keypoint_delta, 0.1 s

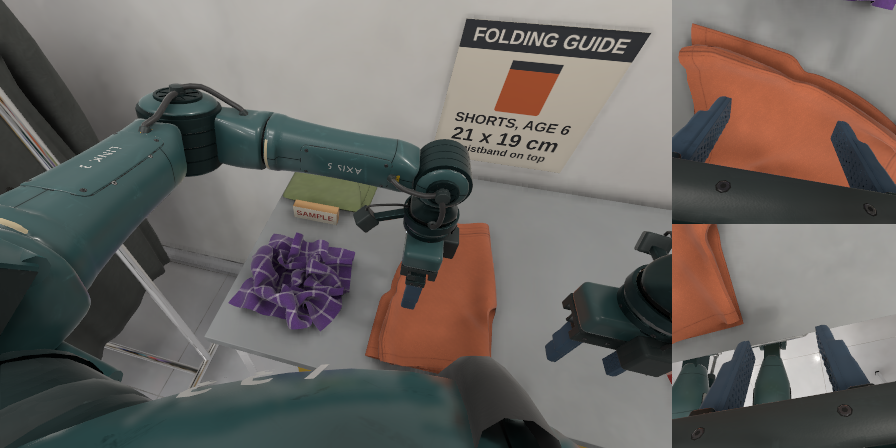R 306 407 145, 1 100 0, 96 -1 -26, 56. L 123 445 290, 1 100 0, 25 0 97, 90. Base. Head 22 48. Camera 1319, 0 74 67, 100 0 0

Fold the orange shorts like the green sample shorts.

R500500500 L512486527500500500500500500 B500500500
